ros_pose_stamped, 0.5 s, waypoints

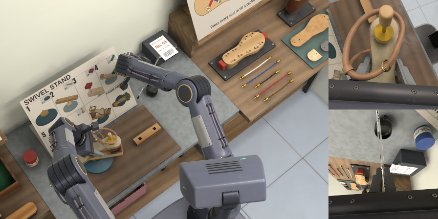R 660 -341 975, 7 -60 -80, 96 25 -10, 4. L 529 11 926, -23 -45 -86, -89 45 0, 50. Base. Camera -161 325 2590, 35 -32 -88, -62 -78 4
right_pose: {position: {x: 0.6601, y: -0.3408, z: 0.9747}, orientation: {x: 0.568, y: 0.759, z: -0.231, w: 0.219}}
right_gripper: {position: 0.0043}
left_pose: {position: {x: 0.5288, y: 0.0113, z: 0.9264}, orientation: {x: 0.505, y: -0.823, z: 0.137, w: 0.221}}
left_gripper: {position: 0.0504}
base: {forward: 0.0000, left: 0.0000, turn_left: 0.000}

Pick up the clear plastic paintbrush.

right_pose: {position: {x: 0.6128, y: -0.2395, z: 0.9447}, orientation: {x: 0.656, y: 0.732, z: -0.177, w: -0.039}}
right_gripper: {position: 0.0000}
left_pose: {position: {x: 0.5287, y: 0.0113, z: 0.9265}, orientation: {x: 0.508, y: -0.821, z: 0.136, w: 0.222}}
left_gripper: {position: 0.0334}
base: {forward: -0.0002, left: 0.0000, turn_left: 0.000}
